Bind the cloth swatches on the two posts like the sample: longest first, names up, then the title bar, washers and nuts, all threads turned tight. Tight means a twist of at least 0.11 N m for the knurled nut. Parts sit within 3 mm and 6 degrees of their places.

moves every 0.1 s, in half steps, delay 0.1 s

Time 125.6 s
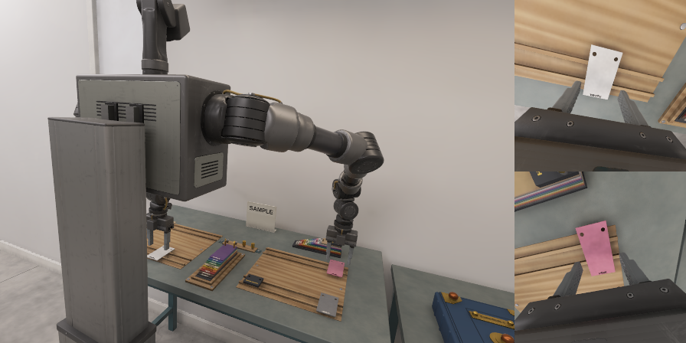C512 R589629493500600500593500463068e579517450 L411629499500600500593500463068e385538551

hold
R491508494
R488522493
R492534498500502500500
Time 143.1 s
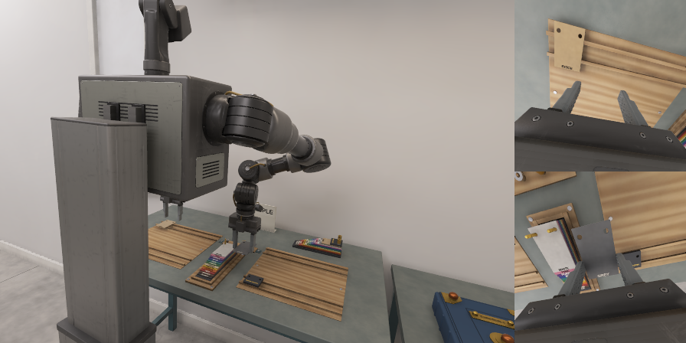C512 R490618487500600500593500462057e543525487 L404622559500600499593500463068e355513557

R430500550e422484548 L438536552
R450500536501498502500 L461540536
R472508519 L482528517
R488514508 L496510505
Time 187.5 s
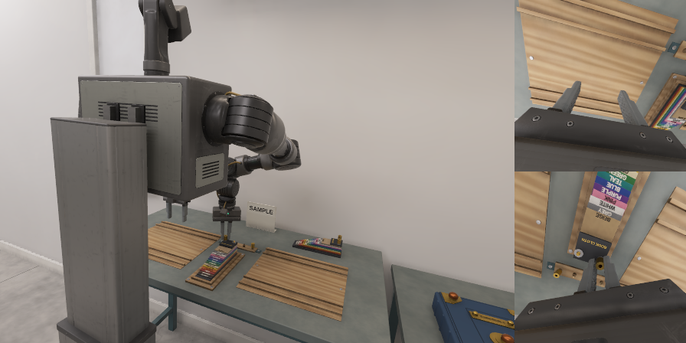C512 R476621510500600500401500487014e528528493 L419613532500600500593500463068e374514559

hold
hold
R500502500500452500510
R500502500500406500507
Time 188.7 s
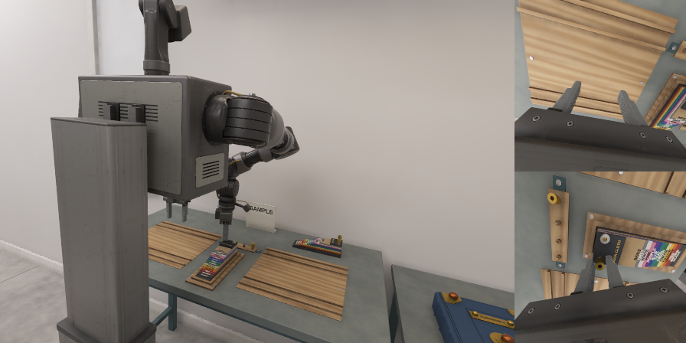C512 R476622510500600500524500403021e524516498 L420613532500600500593500463068e374514559

R500500500500380500500e492484506
R499500498500378500500e498496501
R500500500500380500500e502504499
R500500500500380500500
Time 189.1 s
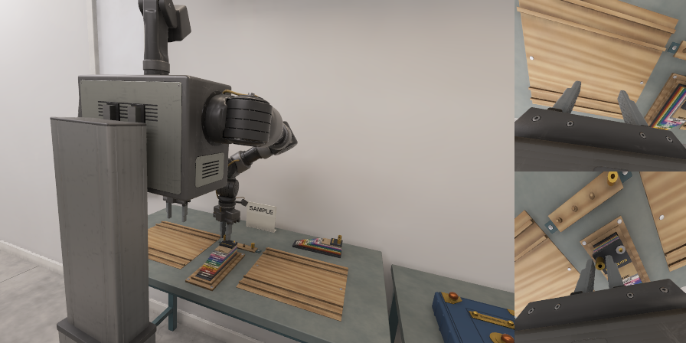C512 R476622510500600500588500453021e523514499 L419613532500600500593500463068e374514559

R500500500500380500500e500500500
R500498500500378500500e503506498
R500500500500380500500
R500500500500382500500e500498500
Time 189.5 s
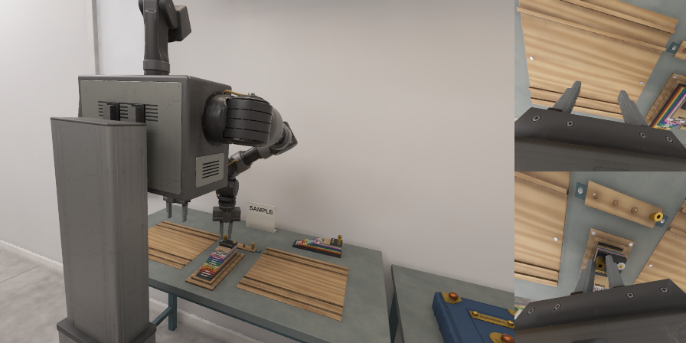C512 R476621510500600500594500534021e522514499 L419613532500600500593500463068e374514559

R500500500500380500500e500500500
R502500499500380500500e503508498
R500500500500380500500
R500500500500380500500e500500500
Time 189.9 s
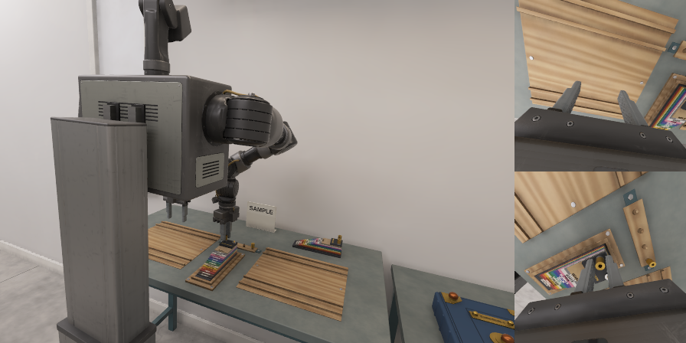C512 R476622510500600500538500592021e522514499 L420613532500600500593500463068e374514559

R500498500500380500500e500500500
R502500499500380500500e503506498
R500500500500380500500
R500500500500378500500
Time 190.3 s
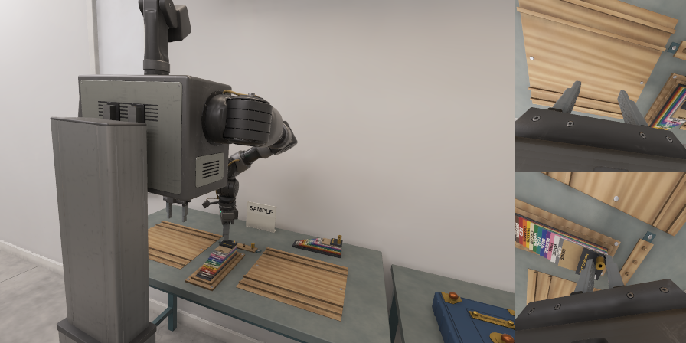C512 R476622510500600500457500590021e522513499 L420613532500600500593500463068e374514559

R500498500500380500500
R499498498500394500486
R499500498500472500500
R500500500500558500500
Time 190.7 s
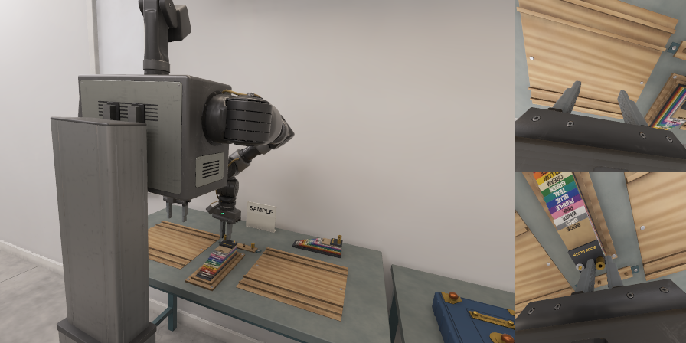C512 R476621510500600501413500549014e519509501 L419613532500600500593500463068e374514559

R500500500498610501500
R500500500498622501500
R500502500500622500500
R500502500500620500500
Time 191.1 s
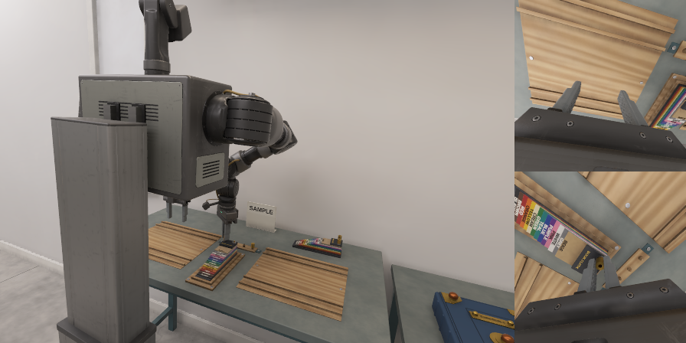C512 R476621510500600500464500593014e522513499 L420613532500600500593500463068e374514559

R500502500500618500500
R500502500500620500500
R500502500500620500500
R499502498500620500500
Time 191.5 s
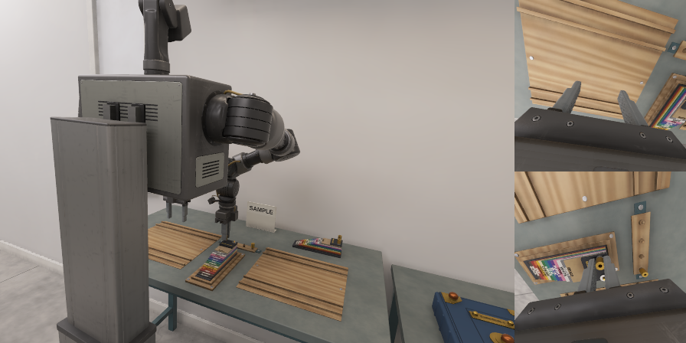C512 R476621510500600500554500584014e526522496 L420613532500600500593500463068e374514559

R499502498500620500500
R499502498500620500500
R500502500500620500500e504512495
R500502500500620500500e502502499
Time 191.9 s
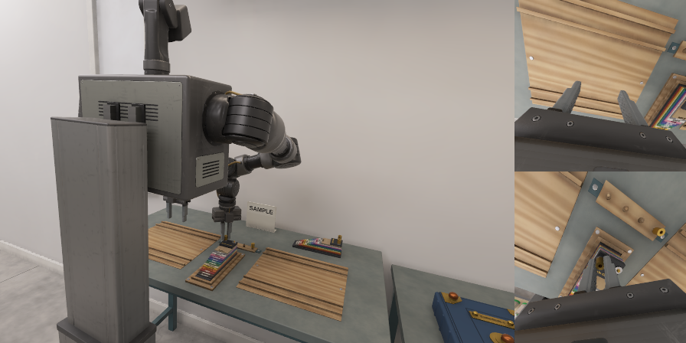C512 R476621510500600500599500516014e528527494 L420613532500600500593500463068e374514559

R500502500500620500500e501494502
R500502500500622500500e500500500
R500502500500620500500e501508497
R500502500500620500500e502502499
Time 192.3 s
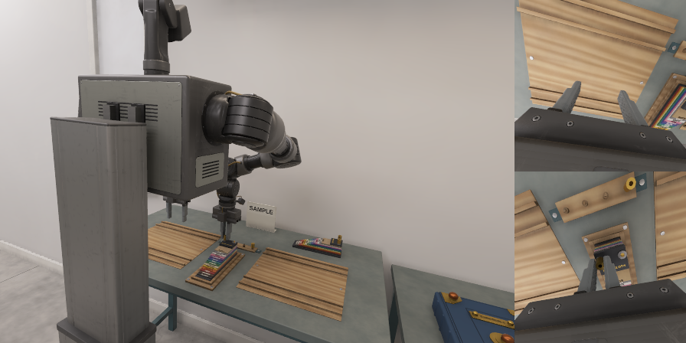C512 R476621510500600500579500438014e528527494 L419613532500600500593500463068e374514559

R500502500500620500500e500502500
R500502500500620500500e498498501
R500502500500620500500e500500500
R500502500500620500500e498498501
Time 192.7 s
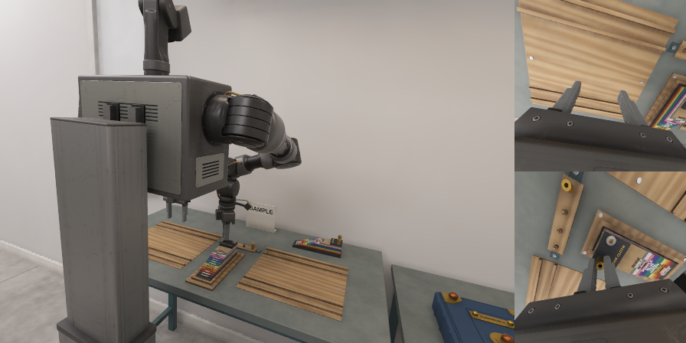C512 R476622510500600500517500402014e528527494 L419613532500600500593500463068e374514559

R500502500500620500500
R500502500500620500500e500502500
R500502500500620500500e500502500
R500502500500620500500e495496503
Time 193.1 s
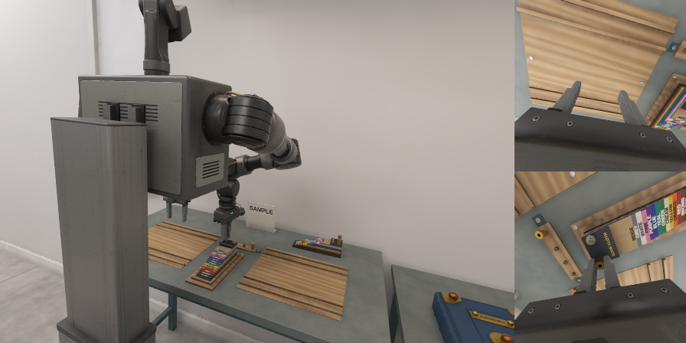C512 R476622510500600500431500428014e528527494 L420613531500600500593500463068e374514559

R500502500500620500500e501504497
R500502500500612500500
R500502500500574500500
R500502500500532500500
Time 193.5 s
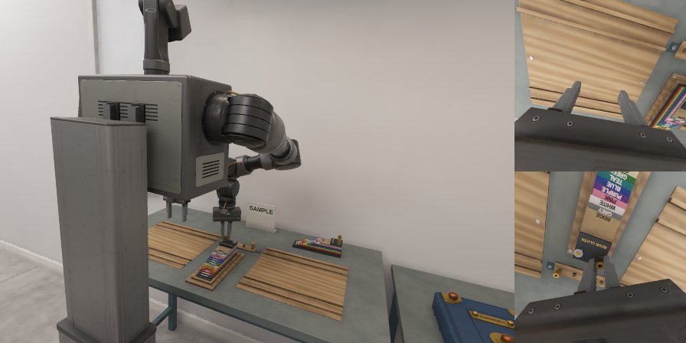C512 R476622510500600500401500487014e528528493 L420613531500600500593500463068e374514559

hold
hold
R500502500500452500510
R500502500500406500507e495476511
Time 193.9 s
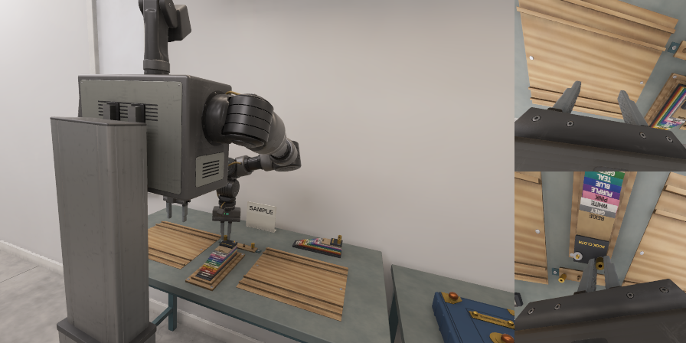C512 R476622510500600500401500485017e529529493 L420613531500600500593500463068e374514559

R500502500500380500500
R500498500500380500500
R499498498500380500500e490468514
R501498497500380500500
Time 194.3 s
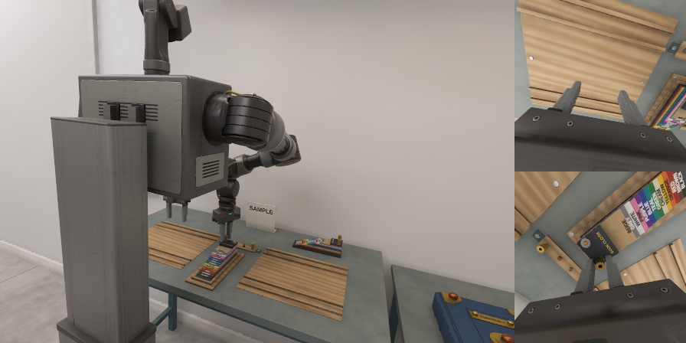C512 R476622510500600500445500417021e527523496 L420613532500600500593500463068e374514559

R502500499500380500500
R500500500500380500500e485468513
R498500501500380500500
R500498500500380500500
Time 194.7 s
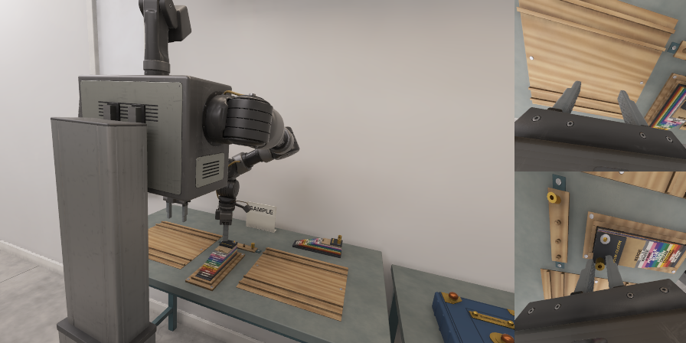C512 R476622510500600500524500403021e524516498 L420613532500600500593500463068e374514559

R502500499500380500500e492484506
R500498500500380500500e495492503
R500500500500380500500e500502500
R500500500500380500500e502504499
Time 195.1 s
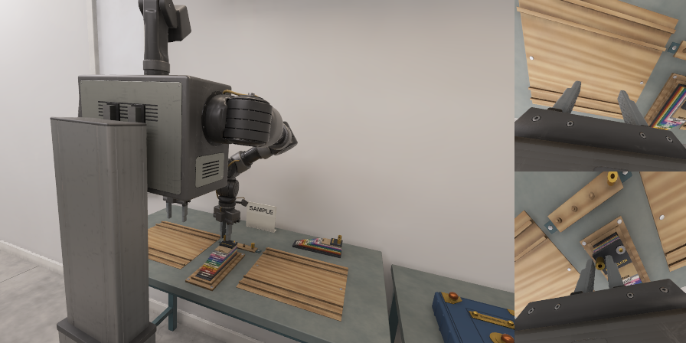C512 R476622510500600500583500444021e523514499 L419613532500600500593500463068e374514559

R500500500500380500500e500500500
R500500500500380500500e500500500
R500500500500380500500e498496501
R500500500500380500500e503504498
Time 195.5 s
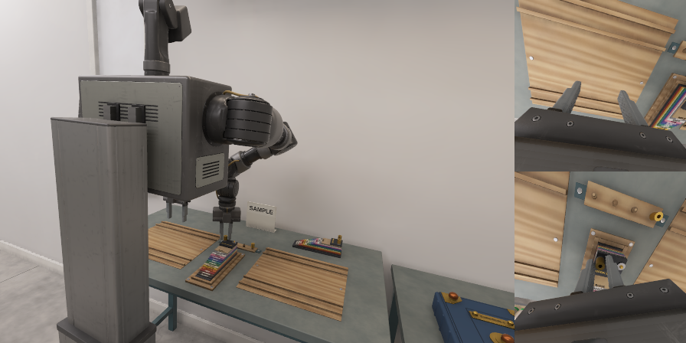C512 R476622510500600500597500523021e522514499 L420613532500600500593500463068e374514559

R500500500500378500500
R502500499500378500500e500500500
R500500500500380500500e500500500
R499500498500380500500e503508498
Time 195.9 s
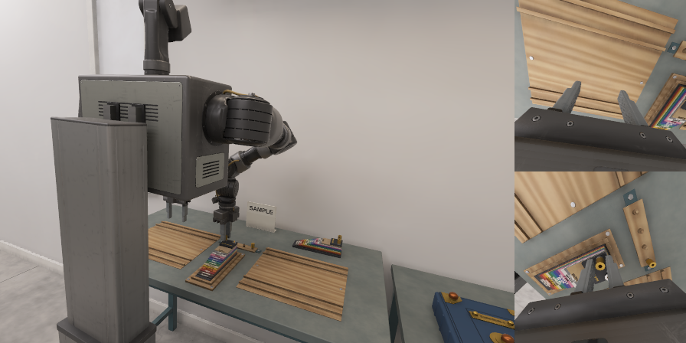C512 R476622510500600500548500588021e522514499 L420613532500600500593500463068e374514559

R500500500500380500500
R502500499500380500500e500500500
R500498500500380500500
R500500500498380501500
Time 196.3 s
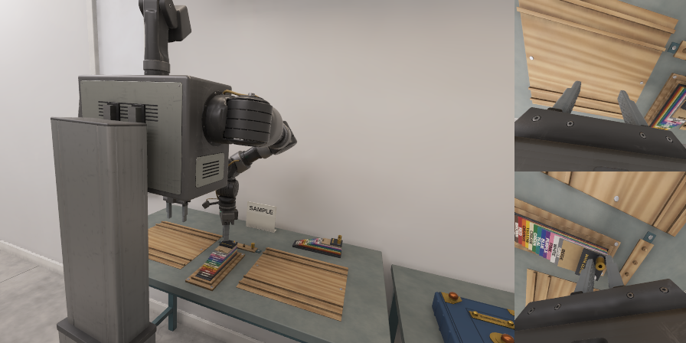C512 R476622510500600500458500591021e522513499 L420613532500600500593500463068e374514559

R500500500500378500500
R500500500500394500486
R499498498500472500500
R500498500500558500500
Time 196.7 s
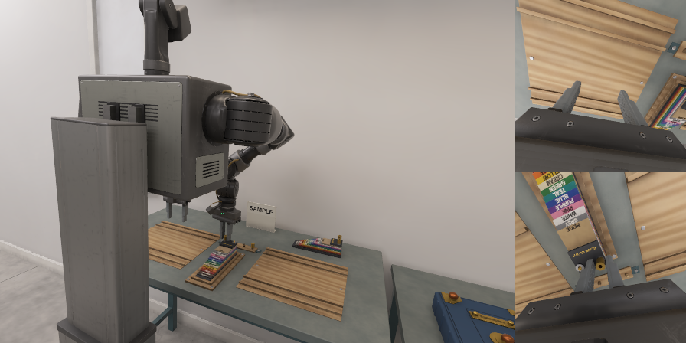C512 R476622510500600500412500547021e519509501 L419613532500600500593500463068e374514559

R502500499500610500500
R500500500500620500500
R500500500500622500500
R500500500500620500500
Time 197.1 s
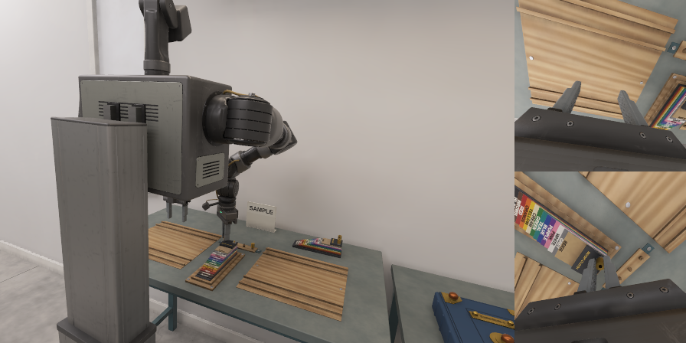C512 R476622510500600500474500597014e523515499 L420613532500600500593500463068e374514559

R500500500500620500500
R499500498500618500500
R499500498500620500500
R499500498500620500500
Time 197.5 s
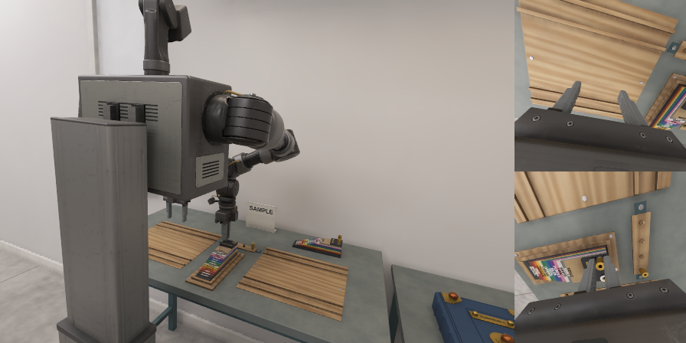C512 R476622510500600500554500584014e526522496 L420613532500600500593500463068e374514559

R500500500500620500500e509526489
R502500499500620500500
R500500500500620500500e508520490
R499500498500620500500e501508497
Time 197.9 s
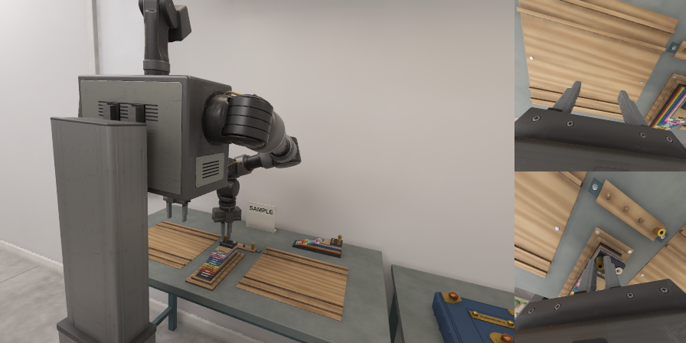C512 R476622510500600500599500517014e528527494 L419613532500600500593500463068e374514559

R499500498502622499500e500502500
R499500498500622500500e499494503
R499500498500622500500
R499500498500620500500e498498501
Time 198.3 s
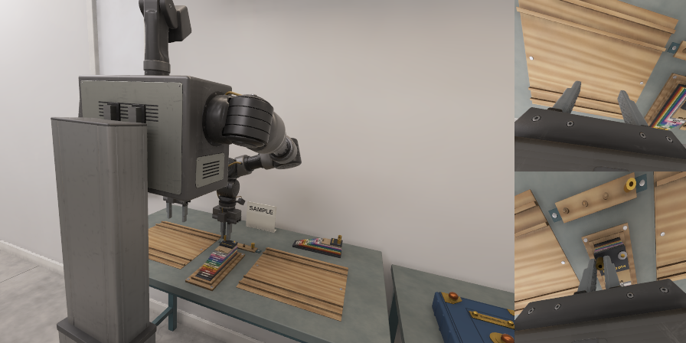C512 R476622510500600500579500439014e528527494 L420613532500600500593500463068e374514559

R499500498500622500500e498500501
R499500498500622500500e499492503
R500500500500622500500
R500500500500622500500e502500499
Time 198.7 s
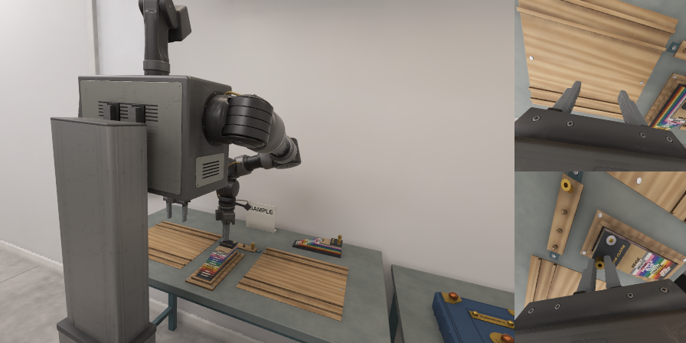C512 R476622510500600500508500400016e528527494 L419613532500600500593500463068e374514559

R500500500500622500500e502502499
R502500499500620500500e499494503
R499500498500622500500e502502499
R499500498500614500500e499492503
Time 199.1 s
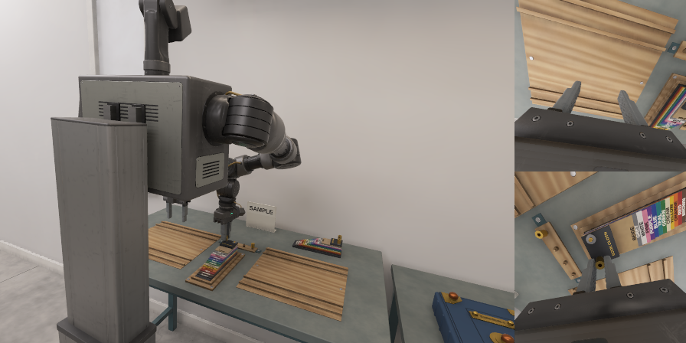C512 R476622510500600500431500428016e528527494 L420613532500600500593500463068e374514559

R499500498500574500500
hold
hold
R499500498500502500500
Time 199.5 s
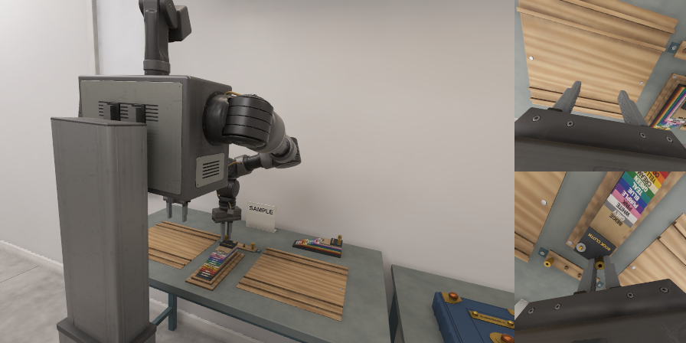C512 R476622510500600500411500453014e528526494 L420613532500600500593500463068e374514559

hold
hold
R499500498500524500500
R499500498500542500500
R499500498500536500500
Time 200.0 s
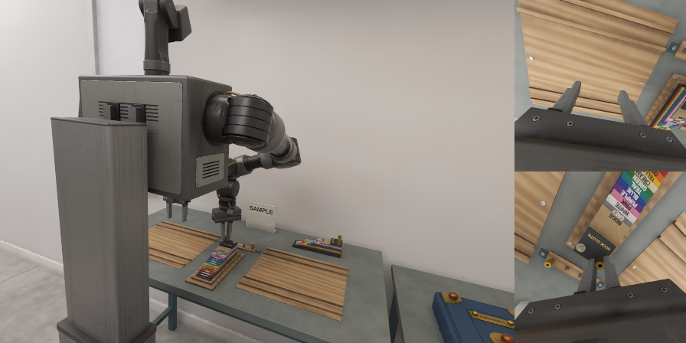C512 R476622510500600500407501463015e528528494 L420613532500600500593500463068e374514559

hold
hold
R499500498500502500500
hold
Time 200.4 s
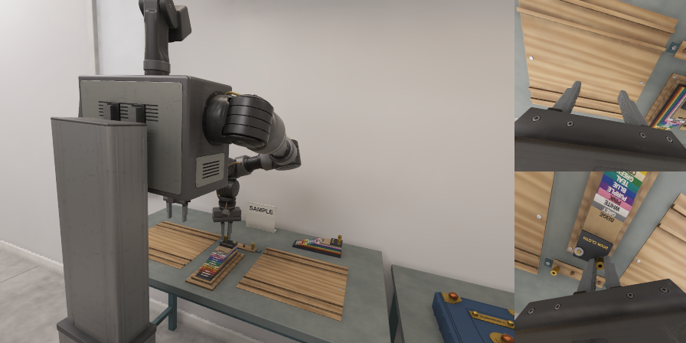C512 R476622510500600500404500473015e528528493 L420613532500600500593500463068e374514559

hold
R499500498500500500510
hold
hold
hold
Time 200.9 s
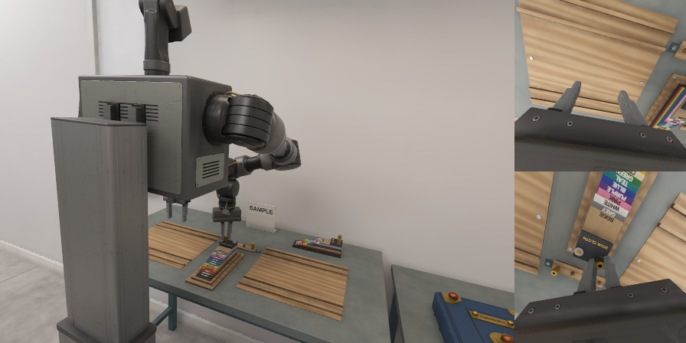C512 R476622510500600500404500473023e528528493 L420613532500600500593500463068e374514559

hold
hold
R501488502
R501470502500498500500e504466509
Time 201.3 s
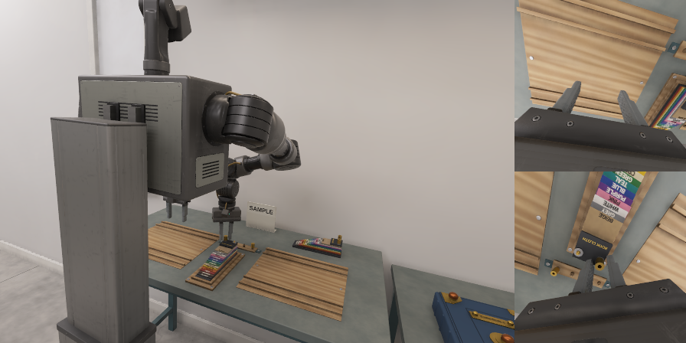C512 R476622510500600500404501473025e528528493 L420613532500600500593500463068e374514559

R505450504500486500500e507434517
R511434505500470500500e511420517
R521440510500446500500e516432509
R533462516498422501500e520448501
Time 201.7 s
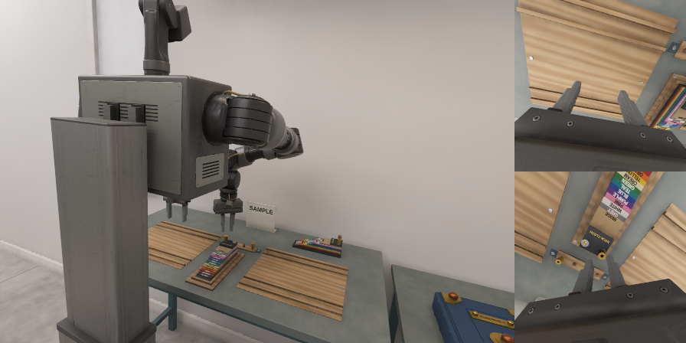C512 R478610511500600501411501455025e530515496 L419613532500600500593500463068e374514559

R541486521498402501500
R543496524500392500500
R546498525500386500500
R545500523500386500500
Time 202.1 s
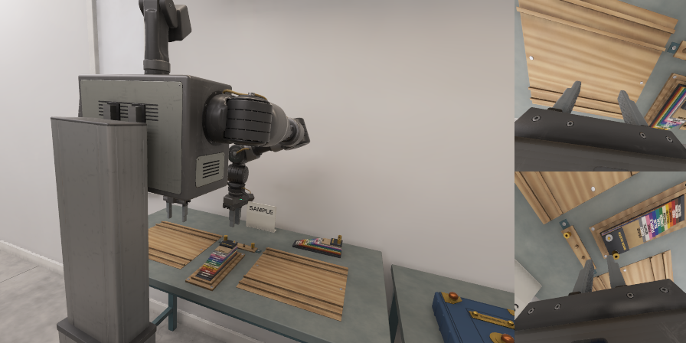C512 R486608516500600500463500407025e534508495 L420613532500600500593500463068e374514559

R545500523500386500500
R545500523502386499500
R546506525500384500500
R546520525500384500500
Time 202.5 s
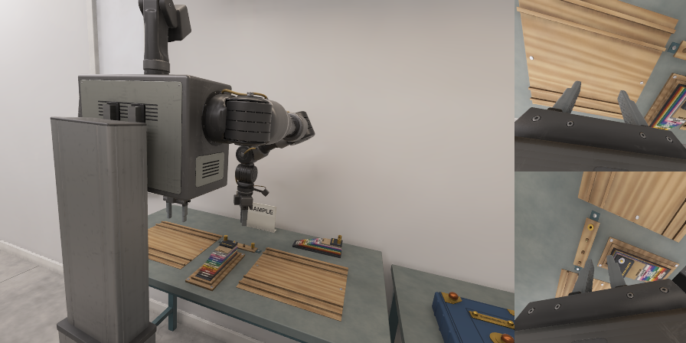C512 R494608520500600500531500405025e537504495 L419613532500600500593500463068e374514559

R543544524500388500500e505524497
R539568522500394500500e506558491
R533576516500414500500e505572489
R525562512503436501500e505560487
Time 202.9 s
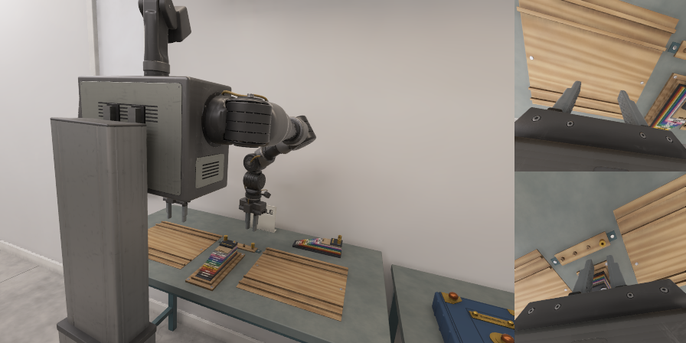C512 R503620526500600499590500457025e538511493 L420613532500600500593500463068e374514559

R514542507503462501500e503544491
R507518503502482499500
hold
hold
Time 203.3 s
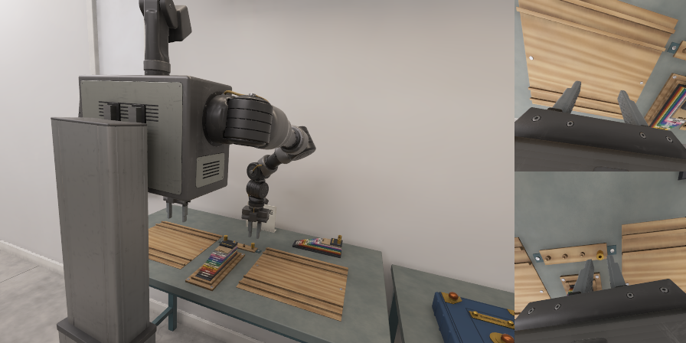C512 R505626526500600500597500474025e538517492 L420613531500600500593500463068e374514559

hold
R498514497
R497530495
R497542495
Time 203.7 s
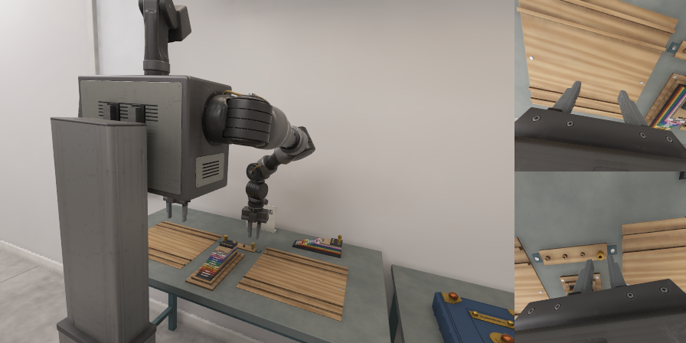C512 R505628526500600500596500473025e537519492 L420613532500600500593500463068e374514559

R499544498e489538495
R499536498e494538492
R500522500e499530491
hold
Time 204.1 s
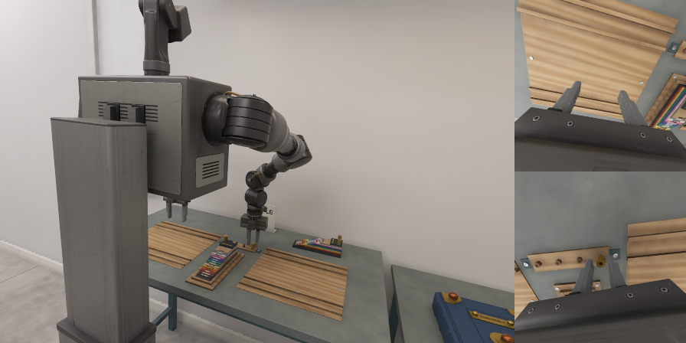C512 R505635526500600500596500473025e536526491 L419613532500600500593500463068e374514559

R500502500500500500482
hold
hold
R500500500
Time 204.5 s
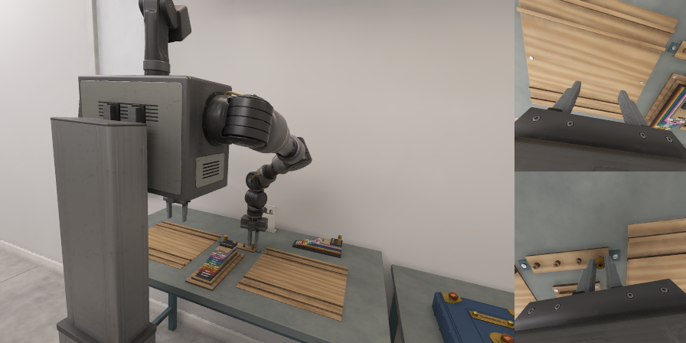C512 R505636526500600500596500473015e536526491 L420613532500600500593500463068e374514559

R500498500
R499482498500496500500
R498460497500490500500
R494430495500474500500
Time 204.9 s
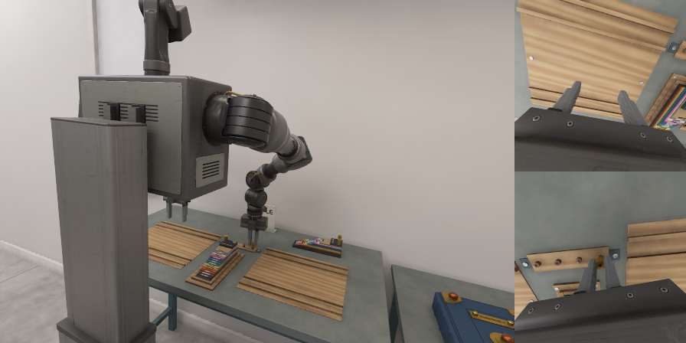C512 R505634526500600500597500475015e536526491 L420613532500600500593500463068e374514559

R489412488500456500500
R482408484500430500500
R476420475498408501500
R472446473498394501500
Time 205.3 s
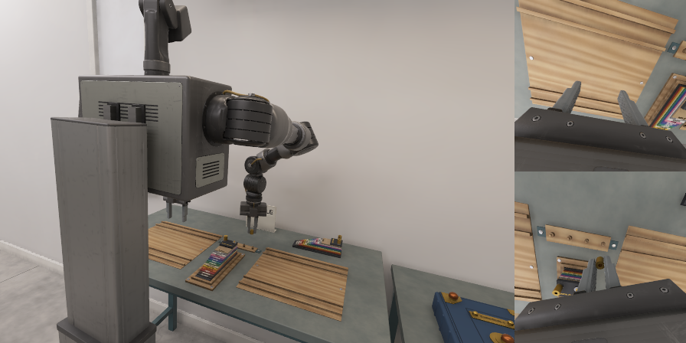C512 R501615522500600501598500521015e540509492 L420613532500600500593500463068e374514559

R471474471497390499500
R471492471499388498500e484484508
R472498473500388500500e488492508
R472500473501388502500e493502504
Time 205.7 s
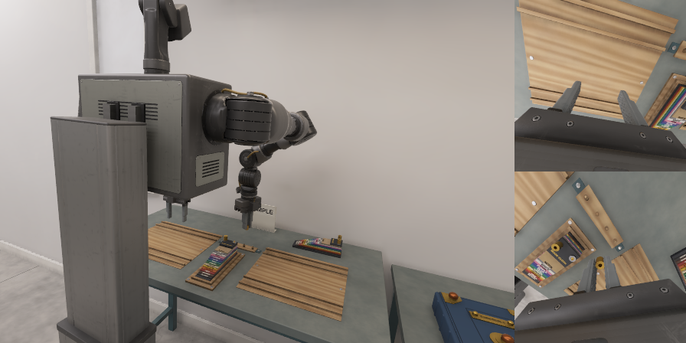C512 R496611517500600500556499583015e537503494 L420613532500600500593500463068e374513559

R473502470498388501500e489504505 Le504498502
R472496473498388501500
R471500471500388500500e487500506
R474502472500392500500e487504506
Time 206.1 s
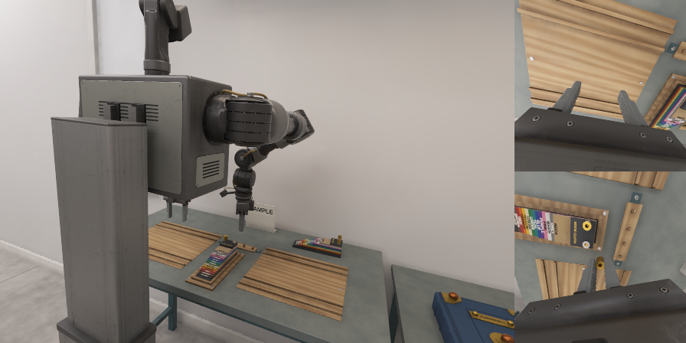C512 R490612511500600500481500598015e535503496 L420613532500600500593500463068e375513559

R473500475500400500500e480498509
R480498482500420500500e480490509
R485502486500444500500
R492508491500466500500
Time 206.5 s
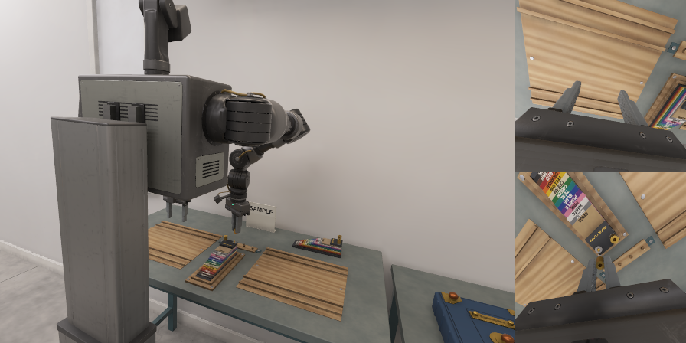C512 R486612507500600500431500572015e532502497 L419613532500600500593500463068e375513559

R497514495500484500500
hold
hold
hold
